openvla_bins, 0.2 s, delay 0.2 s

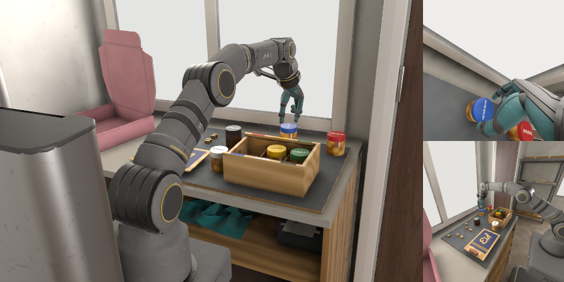R 225 -64 1146, -13 96 25, 75 -7 66, 35, tips 13 6 104, 12 72 105, 5 36 62. Base. Camera 500, -6 -92 -40

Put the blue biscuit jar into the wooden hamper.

128 131 129 128 128 128 120 128 128 128 128 128 128 128 128 128 128 128 128
